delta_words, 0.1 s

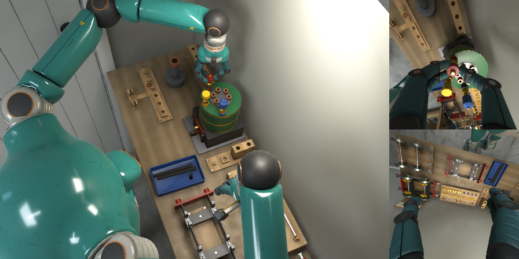R 124 873 274, 1 100 0, -61 1 80, 126, tips 0 -75 146, 12 74 147, -12 74 147. L 71 1024 757, -1 100 0, 100 1 -3, 14, tips 0 16 145, 12 -15 146, -12 -16 147. Base. Camera 1277, 2 87 48, 100 -2 0

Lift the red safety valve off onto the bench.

R right 0i500500500m500500500 L right 1 up 3 away 1 ccw 30 close 14t500478489i500518492m500519492 B500500500
